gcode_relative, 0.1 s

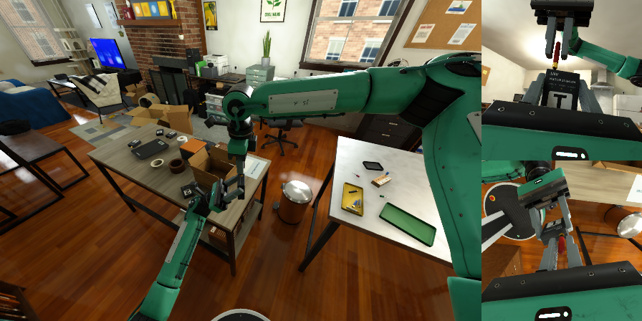R 518 -1 361, -1 -2 -100, 98 -19 -1, 16. L 503 5 301, -1 -74 67, -100 1 -1, 54. Base. Head 0 40. Camera 140 0 710, 76 0 -65, 0 -100 0

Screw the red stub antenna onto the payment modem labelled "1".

T1 G91 G1 X0.0 Y-0.7 Z0.6 A0.2 B0.3 C12.8 S15.8
T2 G91 G1 X0.0 Y0.0 Z0.0 A0.0 B0.0 C0.0 S44.6
